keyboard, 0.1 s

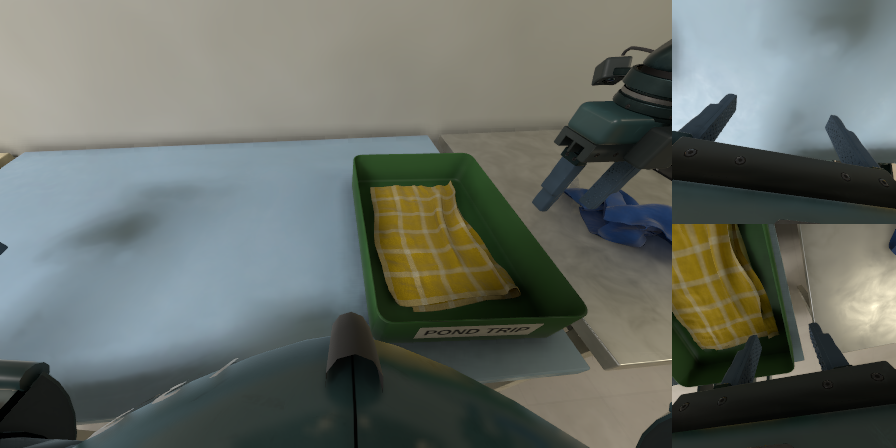R 317 222 253, 0 100 -1, 100 0 6, 60. L -522 267 199, 8 100 2, 100 -8 2, 110. Base. Head 3 47. Camera 1178, 0 73 68, 100 0 0

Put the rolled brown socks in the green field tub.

L> a28 f2 s1 j1
